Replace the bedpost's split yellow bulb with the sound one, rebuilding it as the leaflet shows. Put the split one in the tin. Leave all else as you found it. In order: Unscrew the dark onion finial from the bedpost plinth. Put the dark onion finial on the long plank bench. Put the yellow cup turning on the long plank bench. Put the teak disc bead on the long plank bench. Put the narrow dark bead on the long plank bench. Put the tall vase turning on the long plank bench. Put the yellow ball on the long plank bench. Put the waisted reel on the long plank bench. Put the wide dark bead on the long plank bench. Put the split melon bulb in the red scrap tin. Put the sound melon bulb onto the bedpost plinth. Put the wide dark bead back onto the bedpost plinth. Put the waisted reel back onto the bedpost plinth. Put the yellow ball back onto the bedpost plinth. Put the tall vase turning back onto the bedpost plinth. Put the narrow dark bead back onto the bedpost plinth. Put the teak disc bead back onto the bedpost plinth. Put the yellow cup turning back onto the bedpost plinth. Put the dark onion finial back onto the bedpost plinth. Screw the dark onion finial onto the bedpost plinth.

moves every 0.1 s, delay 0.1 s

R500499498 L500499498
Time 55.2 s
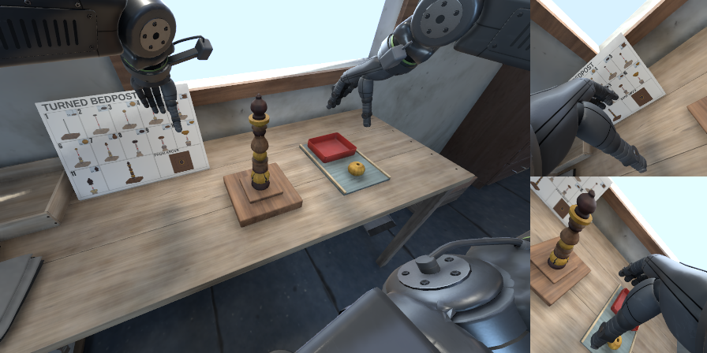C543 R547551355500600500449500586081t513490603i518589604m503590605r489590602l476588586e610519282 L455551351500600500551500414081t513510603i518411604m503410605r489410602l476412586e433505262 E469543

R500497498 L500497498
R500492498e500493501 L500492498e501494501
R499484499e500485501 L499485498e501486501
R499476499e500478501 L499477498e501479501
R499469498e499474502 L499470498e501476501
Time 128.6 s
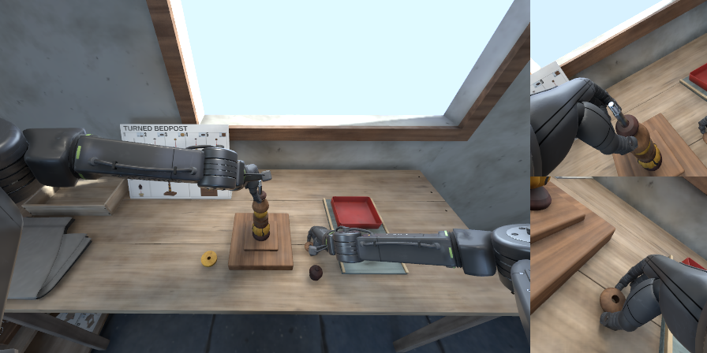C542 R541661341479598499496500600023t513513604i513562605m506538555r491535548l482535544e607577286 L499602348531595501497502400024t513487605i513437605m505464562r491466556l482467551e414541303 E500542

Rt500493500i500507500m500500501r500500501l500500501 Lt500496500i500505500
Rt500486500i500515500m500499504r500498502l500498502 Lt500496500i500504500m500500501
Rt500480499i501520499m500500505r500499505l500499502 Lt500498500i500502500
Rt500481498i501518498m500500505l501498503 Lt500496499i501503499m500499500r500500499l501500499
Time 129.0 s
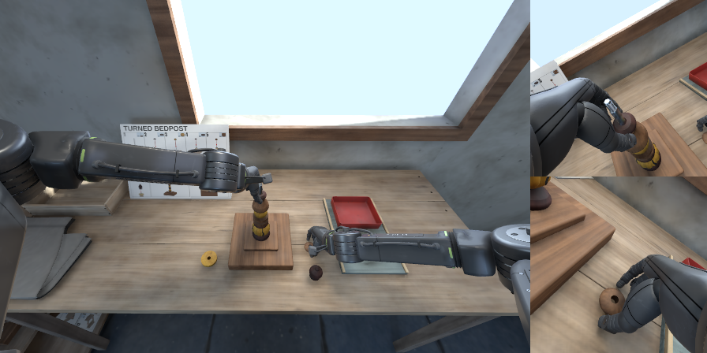C542 R541661341479598499496500600047t513498604i513579605m506537559r491533552l482534546e607577286 L500603348531595501497502400020t513484605i513439605m505464562r491466556l482467551e415541303 E500542

Rt499486498i500507499m500500504r500500503 Lt500491498i501508498m500500498r500500497l501500498
Rt499499500i499498501r500500502l501499502 Lm500500497
Rt500507501r500500502 Lt500491499i500508499l501500498
Rt500509502i500496501l500500502 Li501508499m500500497r500500498l501500498
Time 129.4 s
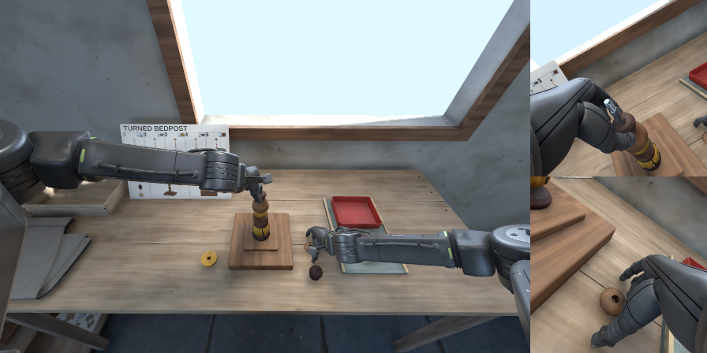C542 R541661341479598499496500600053t512494604i512581605m506537562r491533554l482532548e607577286 L500603347531595501497502400018t513483604i513440605m505464560r492466553l483467548e415541303 E500542

Rt500506501 Lr500500498
Lm500500497r500500498l500500498
hold
Lm500500497r500500498l500500498
R499499499t500502500
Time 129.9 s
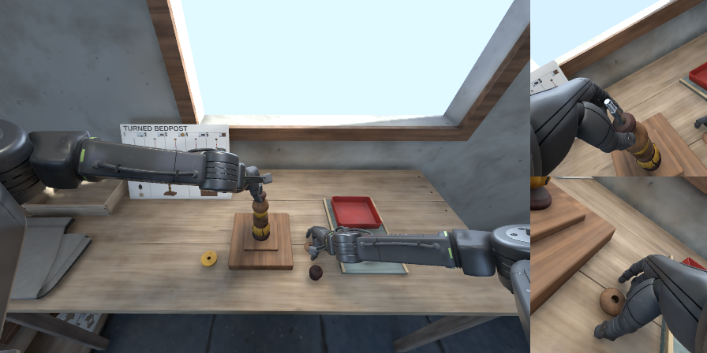C542 R541661341479598499496500600046t512499604i513579606m506537562r491534555l482533550e607577286 L500603348531595501497502400018t513483605i513441605m505464555r492467550l482467545e415541303 E500542

Lt501491498m500500498r500500498l500500498
hold
hold
Rt500502500i500498500 L499496499m500499499r500499499l500499499
Rt500503500i500497500 L499493499
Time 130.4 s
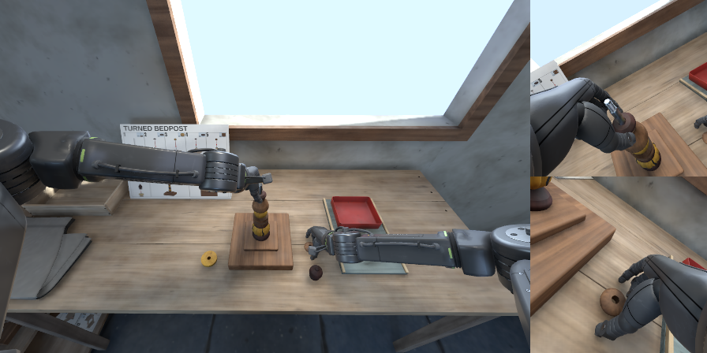C542 R541661341479598499496500600044t513501604i513579606m506537562r491534555l482533550e607577286 L499603347531595501497502400018t513482604i513441605m505463554r492467548l482467544e415541303 E500542

R500496500t500508501i500493501m500500498r500500498l500501499 L499487498
R501491500t500510500i500491500m500500497l501500498 L500483498e500488497
R503482499t500509500i500492500r500500497l501500498 L500478499r500499499l500499499
R504474499t500495499i500504499m499500502r500500502l500500501 L500474499
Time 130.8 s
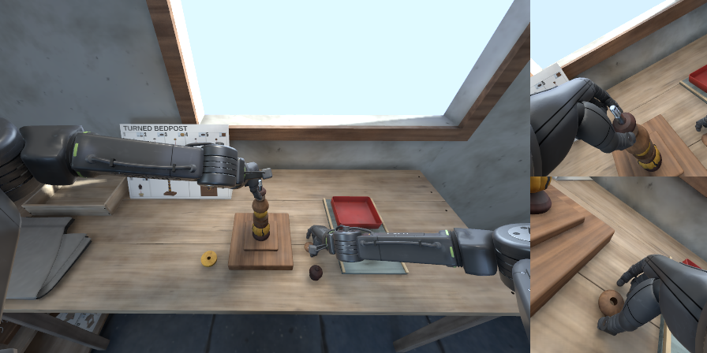C542 R542657341479598499496500600029t513511605i513569606m506537559r492534553l483533548e608575286 L499596347531595501497503400018t513482604i513440605m505463553r492465547l482466543e414538302 E500542

R504466499r500500502e510476498 L500471499
R502460499t500493500 L499470499
R498457500m500500501 L499469499t501491498i500507498r499499500
R494456501 L496468499t500495499i500504499
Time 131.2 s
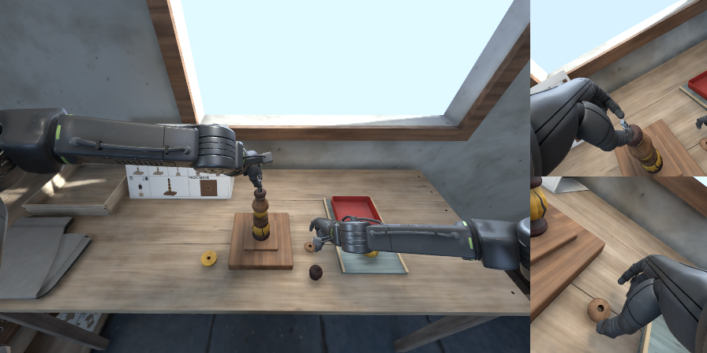C542 R542646341479598500496499600041t512503605i513576605m505537562r491534555l482533550e611568285 L499588347531595501497503400006t514474603i514448604m505463553r492465547l482465542e414533300 E500542

R491460501500500502500 L483472501500499500500i500503500e488487488
R491469501500500503500 L475479502500498500500t499502502i499498502m500501509r500502508l501502508
R494482501 L479488501t499502502i499498502
Lt499500501i500501501
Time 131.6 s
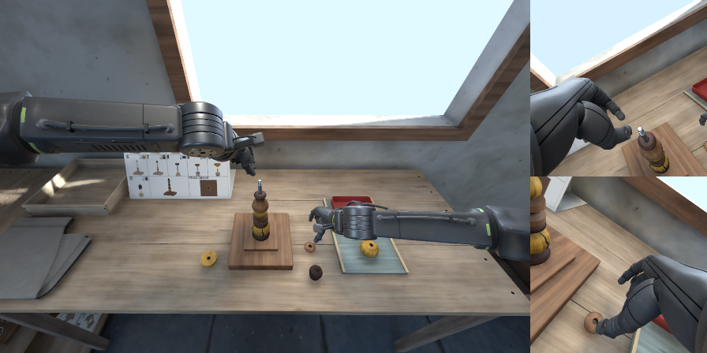C542 R540635342477597500496499600041t513503605i513576605m505537562r491534555l482533550e612563285 L494581348531595502498502400006t513474604i513448605m505464560r491466553l482467548e409530296 E500542

R499497500500500501500 Lt499497500i500504500
Lt500496500i501505500r500500501
Lt500496500i500504500
Lt500497500i500505500
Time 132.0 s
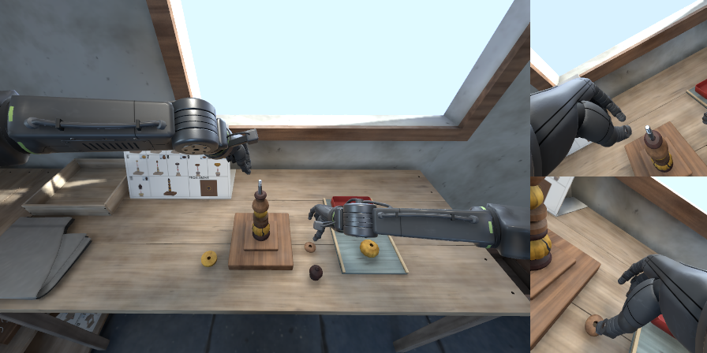C542 R539635342476597500496500600041t513503605i513576605m505537562r491534555l482533550e612563285 L493580348531595502498502400000t513471604i514452605m505464562r491466555l482467550e408530296 E500542

Lt500497500i501505500
Lt500497501i501505500
L499500499t500503500i500496500
L495504499t500509500i499488500
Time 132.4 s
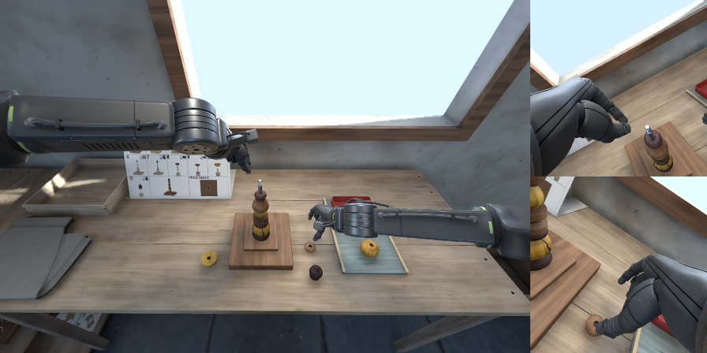C542 R540635342476597500496499600041t513503605i513576605m505537562r491534555l482533550e612563285 L493580348531595502498502400000t513469605i514457605m505464562r491466556l482467550e409530296 E500542

L491510498t500515499i498480500
L485522497500501500500t500518500i499479499
L485531497500502500500t500516500i499483499
L500534497
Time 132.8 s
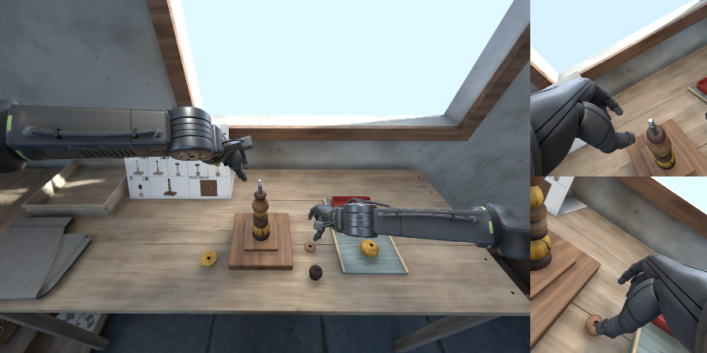C542 R540635342476597500496499600041t513503605i513576605m505537562r491534555l482533550e612563285 L489588348531595501497502400028t513489604i513432605m505464562r491466556l482467550e405533295 E500542

L518529497
L526520497e522507517
L524511498i500499500e520503514
L514505498e512501508
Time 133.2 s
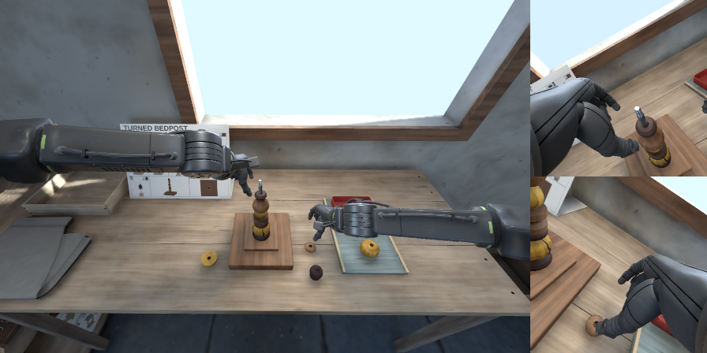C542 R539635342476597500496500600041t513503605i513576605m505537562r491534555l482533550e612563285 L496594347530595501497502400033t513492604i512430605m505464562r491466556l482467550e410537299 E500542

Le506501504
hold
hold
hold
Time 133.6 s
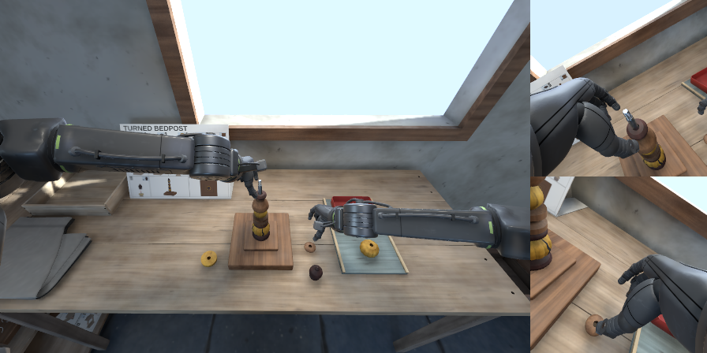C542 R540635342476597500496499600041t513503605i513576605m505537562r491534555l482533550e612563285 L497595347531595501497502400033t513492604i512429605m505464562r491466556l482467550e412537300 E500542

L501501499t500499500i500501500
L505510499t500494500i500505500
L509519500
L509523500i500505500
L506520499t500496500i500505500
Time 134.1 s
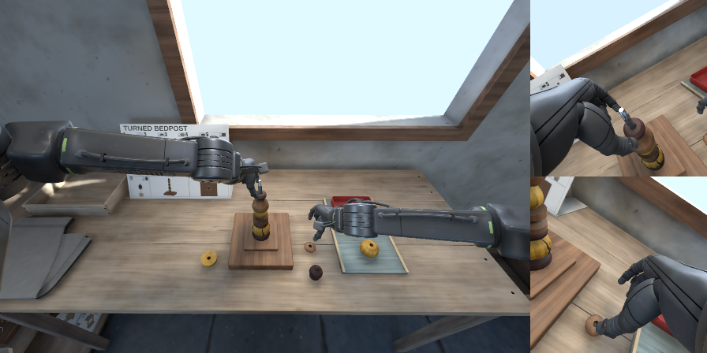C542 R540635342476597500496499600041t513503605i513576605m505537562r491534555l482533550e612563285 L499598348531595501497502400026t513487604i512434605m505464562r491466556l482467550e414540302 E500542

L503513499t500496500i500505500
Lt500496500i500505500
Lt500496500i500505500
Lt500496500i500505500
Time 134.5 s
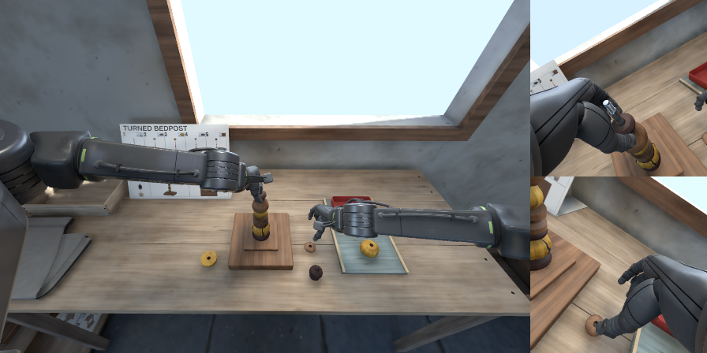C542 R540635342476597500496499600041t513503605i513576605m505537562r491534555l482533550e612563285 L500603347531595501497502400019t513483604i512439605m505464562r491466556l482467550e415542303 E500542

Lt500499500i501502500
Lt500495499i501506499m500500499r500500499l500500499
Lt500491498i501509498m500500497r500500497l500500498
Ll501500498
